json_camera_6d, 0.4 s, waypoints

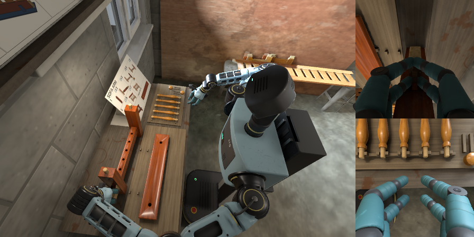R 94 -117 1175, -49 48 73, 12 -79 60, 19, tips 18 -18 131, 19 18 131, -19 17 131, -19 -17 131. L -296 331 740, 1 34 94, -99 -12 5, 0, tips 19 3 130, 19 -7 130, -19 -9 130, -19 9 130. Base. Camera 1742, 5 -60 -80
{"right": {"position": [0.094, -0.117, 1.175], "rotation": [-0.864, -0.383, -0.326, 0.120, -0.787, 0.605], "gripper": 0.019, "thumb": [0.018, -0.018, 0.131], "index": [0.019, 0.018, 0.131], "middle": [-0.019, 0.017, 0.131], "ring": [-0.019, -0.017, 0.131]}, "left": {"position": [-0.296, 0.331, 0.740], "rotation": [-0.126, 0.932, -0.339, -0.992, -0.116, 0.049], "gripper": 0.000, "thumb": [0.019, 0.003, 0.130], "index": [0.019, -0.007, 0.130], "middle": [-0.019, -0.009, 0.130], "ring": [-0.019, 0.009, 0.130]}, "base": [0.000, 0.000, 0.000]}

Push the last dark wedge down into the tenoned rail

{"right": {"position": [0.094, -0.118, 1.176], "rotation": [-0.864, -0.383, -0.327, 0.120, -0.787, 0.605], "gripper": 0.019, "thumb": [0.018, -0.018, 0.132], "index": [0.019, 0.018, 0.131], "middle": [-0.019, 0.017, 0.131], "ring": [-0.019, -0.018, 0.131]}, "left": {"position": [-0.296, 0.334, 0.745], "rotation": [-0.123, 0.886, -0.446, -0.992, -0.112, 0.051], "gripper": 0.000, "thumb": [0.019, -0.016, 0.119], "index": [0.019, 0.022, 0.112], "middle": [-0.019, 0.019, 0.112], "ring": [-0.019, -0.019, 0.112]}, "base": [0.000, 0.000, 0.000]}
